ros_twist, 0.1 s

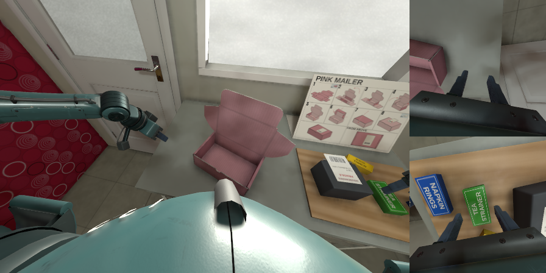R 349 -612 75, 0 0 -100, 2 100 0, 72. L 438 231 134, 37 -19 -91, 47 88 0, 44. Base. Head 7 49. Camera 107 10 533, 66 9 -75, 13 -99 0

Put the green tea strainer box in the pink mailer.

right_twist: {linear: {x: 0.000, y: 0.002, z: -0.113}, angular: {x: 0.00, y: 0.00, z: 0.00}}
right_gripper: {position: 0.071}
left_twist: {linear: {x: 0.000, y: 0.000, z: 0.000}, angular: {x: 0.00, y: 0.00, z: 0.00}}
left_gripper: {position: 0.044}
cmd_vel: {linear: {x: 0.000, y: 0.000}, angular: {z: 0.00}}
head: {pan: 0.00, tilt: 0.00}
